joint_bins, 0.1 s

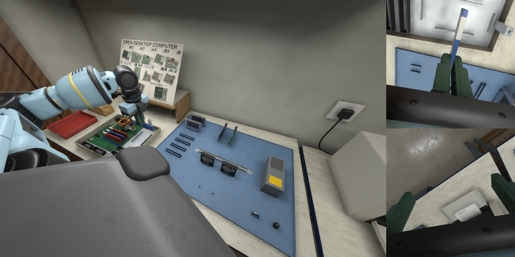R joints 27 117 38 114 -49 108 -140, 331 -374 400, 0 0 -100, 0 100 0, 110. L joints 132 108 -97 116 89 -96 -61, 305 565 137, 1 0 -100, 93 36 1, 4. Torso joints 379. Base. Head 49 41. Camera 180 63 509, 49 56 -66, 75 -66 0

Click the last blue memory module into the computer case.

128 128 128 128 128 128 128 255 126 138 132 124 127 127 115 0 128 128 128 128 128 128
